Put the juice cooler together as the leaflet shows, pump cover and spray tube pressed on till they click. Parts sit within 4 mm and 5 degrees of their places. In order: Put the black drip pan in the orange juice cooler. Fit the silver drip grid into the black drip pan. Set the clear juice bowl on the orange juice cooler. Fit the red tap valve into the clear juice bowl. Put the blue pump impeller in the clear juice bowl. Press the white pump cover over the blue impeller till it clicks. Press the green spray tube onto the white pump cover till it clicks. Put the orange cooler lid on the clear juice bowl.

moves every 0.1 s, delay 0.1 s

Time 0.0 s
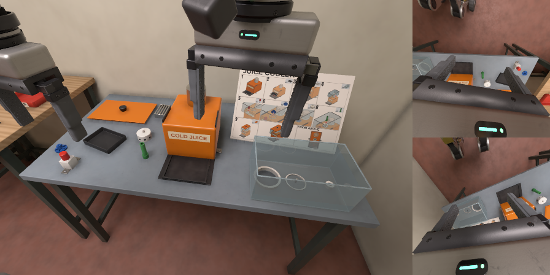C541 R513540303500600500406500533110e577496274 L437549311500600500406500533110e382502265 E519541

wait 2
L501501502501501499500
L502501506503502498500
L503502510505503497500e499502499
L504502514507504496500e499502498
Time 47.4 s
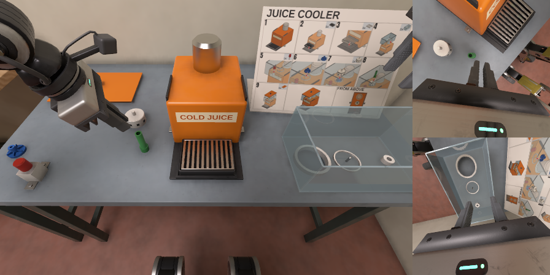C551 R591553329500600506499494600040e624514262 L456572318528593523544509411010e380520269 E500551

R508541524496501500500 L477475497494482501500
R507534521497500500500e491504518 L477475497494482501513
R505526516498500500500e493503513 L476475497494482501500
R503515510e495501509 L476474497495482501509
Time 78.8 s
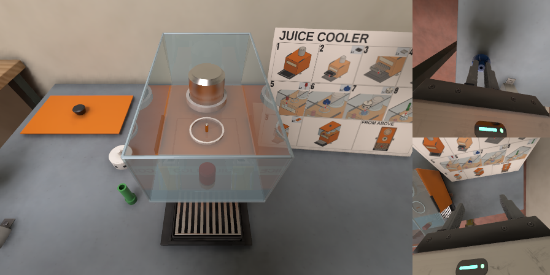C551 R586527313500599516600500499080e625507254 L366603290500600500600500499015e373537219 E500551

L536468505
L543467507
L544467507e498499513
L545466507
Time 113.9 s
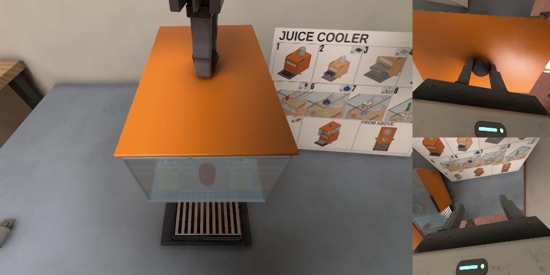C551 R586527313500599516600500499080e625507254 L501536312501600500483501402036e431487294 E500551

L501503501
hold
hold
L500501500500500500520
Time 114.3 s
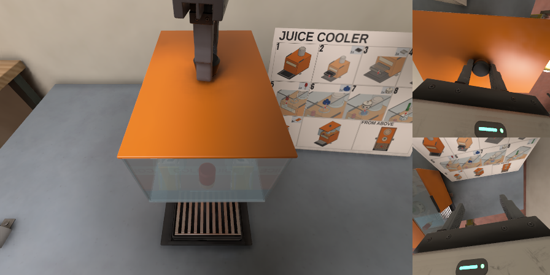C551 R586527313500599516600500499080e625507254 L501538313500600500483500402036e432488295 E500551

L500498500
L500488500
L497477499500500500505
L485474496
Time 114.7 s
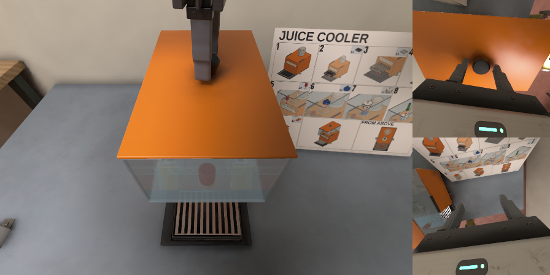C551 R586527313500599516600500499080e625507254 L501534313500600500483500402061e432487294 E500551

L470476492500500500507
L459482488e463495483
L453488486500500500507e457499481
L451491485e456504480
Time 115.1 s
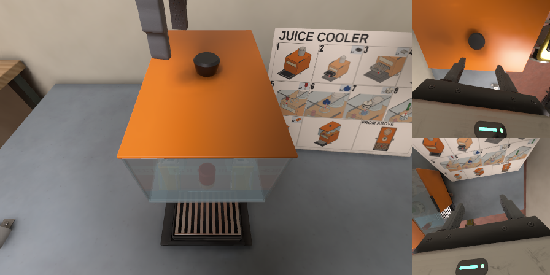C551 R586527313500599516600500499080e625507254 L488525309500600500483500402076e422484289 E500551

L451492486500500500507e458507479
L454492486e462509478
L457492487499500501503e467509478
L466494490
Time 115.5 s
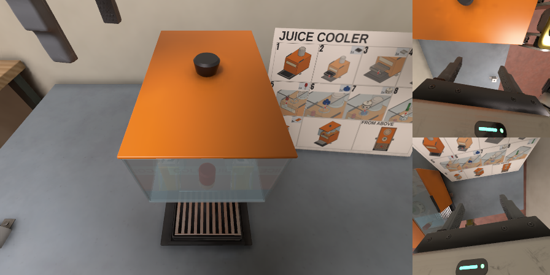C551 R586527313500599516600500499080e625507254 L467522303501600500483500402085e404487280 E500551

L476496493
L488498496
L496499499500500500500
hold
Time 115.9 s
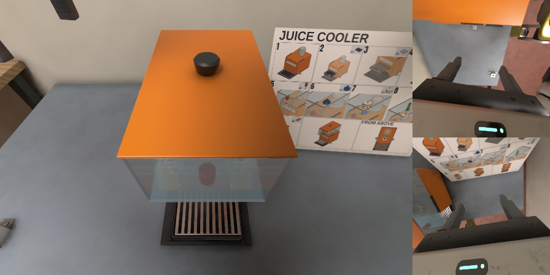C551 R586527313500599516600500499080e625507254 L459520300500600500483500402085e396490274 E500551

hold
hold
hold
hold
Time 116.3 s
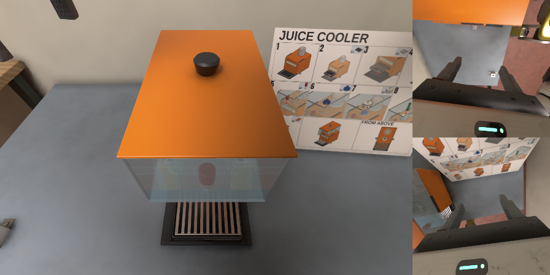C551 R586527313500599516600500499080e625507254 L459520300500600500482500402085e396490274 E500551

hold
hold
hold
hold
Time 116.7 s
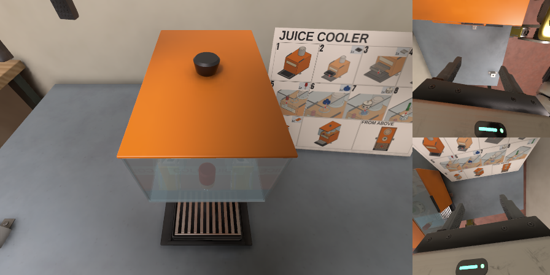C551 R586527313500599516600500499080e625507254 L459520300500600500483500402085e396490274 E500551

done
